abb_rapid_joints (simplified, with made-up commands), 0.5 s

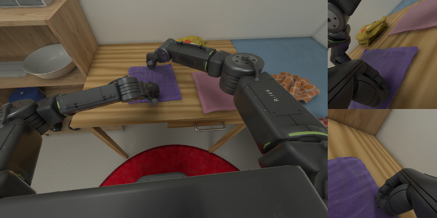R joints 81 12 -96 54 76 -33 24, 698 10 796, 8 16 -98, 88 45 15, 0, tips 13 37 102, 18 45 104, 3 45 104, -11 43 102, -24 45 92. L joints 65 34 -82 116 36 -64 61, 484 -5 796, 4 -14 -99, -88 47 -10, 0, tips 13 -37 102, 17 -45 104, 3 -47 104, -11 -45 103, -23 -46 92. Torso joints 603. Base. Head -6 57. Camera 124 -6 1264, 54 -5 -84, -10 -100 0
T_ROB_R: MoveAbsJ [81.1,11.9,-96.4,53.9,75.8,-33.3,24.2], v10, fine, tool0;
T_ROB_R: g_MoveTo 0.0;
T_ROB_R: Set_thumb [12.8,36.8,101.9];
T_ROB_R: Set_index [17.7,44.7,104.1];
T_ROB_R: Set_middle [3.2,45.2,103.9];
T_ROB_R: Set_ring [-10.8,42.7,101.9];
T_ROB_R: Set_little [-23.7,44.7,92.1];
T_ROB_L: MoveAbsJ [65.0,33.9,-82.3,115.8,35.9,-63.6,60.6], v10, fine, tool0;
T_ROB_L: g_MoveTo 0.0;
T_ROB_L: Set_thumb [13.3,-37.0,102.2];
T_ROB_L: Set_index [17.1,-45.4,104.2];
T_ROB_L: Set_middle [3.5,-47.0,104.3];
T_ROB_L: Set_ring [-10.5,-44.9,102.6];
T_ROB_L: Set_little [-23.4,-46.0,92.0];
Set_torso [603.3];
Set_base [0.0,0.0,0.0];
Set_head [-5.7,57.3];

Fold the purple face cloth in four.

T_ROB_R: MoveAbsJ [81.7,12.3,-96.1,54.7,75.8,-33.9,24.6], v20, fine, tool0;
T_ROB_R: g_MoveTo 6.3;
T_ROB_R: Set_thumb [12.8,29.6,104.1];
T_ROB_R: Set_index [17.8,48.8,105.2];
T_ROB_R: Set_middle [3.2,48.3,105.1];
T_ROB_R: Set_ring [-10.8,49.6,101.8];
T_ROB_R: Set_little [-23.0,50.3,92.1];
T_ROB_L: MoveAbsJ [65.5,34.0,-81.8,116.3,36.7,-64.3,60.5], v20, fine, tool0;
T_ROB_L: g_MoveTo 6.0;
T_ROB_L: Set_thumb [13.1,-29.7,104.3];
T_ROB_L: Set_index [18.1,-48.7,105.2];
T_ROB_L: Set_middle [3.5,-48.3,104.8];
T_ROB_L: Set_ring [-10.5,-49.5,102.6];
T_ROB_L: Set_little [-23.5,-51.2,92.0];
Set_base [-0.2,0.0,0.0];
Set_head [-5.7,57.2];
